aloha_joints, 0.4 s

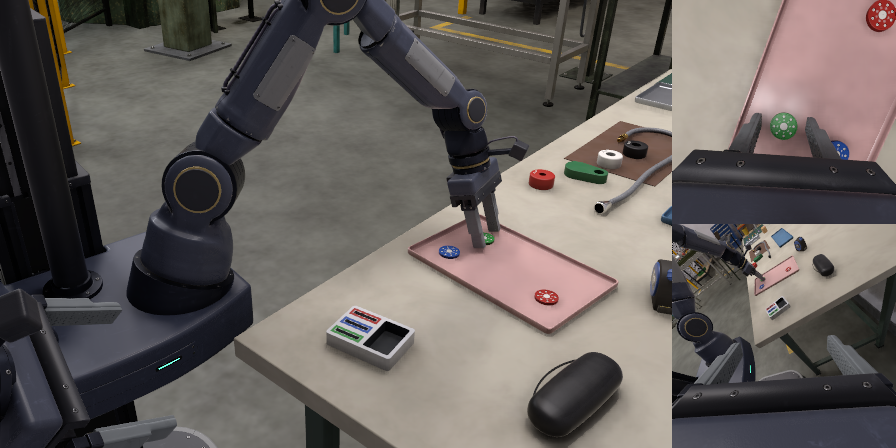R joints -2 26 -4 86 42 83 95, 464 -75 235, -16 86 -48, 92 -4 -39, 110. L joints 50 18 -24 97 27 38 108, 263 629 19, 30 11 -95, 33 -94 0, 56. Torso joints 440. Camera 926 -205 638, -69 52 -50, 61 80 0
[0.881, 0.316, -0.416, 1.700, 0.463, 0.664, 1.887, 0.51, -0.033, 0.460, -0.062, 1.503, 0.734, 1.456, 1.662, 1.00, 0.440]

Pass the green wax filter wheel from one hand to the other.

[0.880, 0.317, -0.416, 1.699, 0.462, 0.665, 1.888, 0.26, -0.033, 0.460, -0.062, 1.503, 0.734, 1.456, 1.662, 1.00, 0.440]
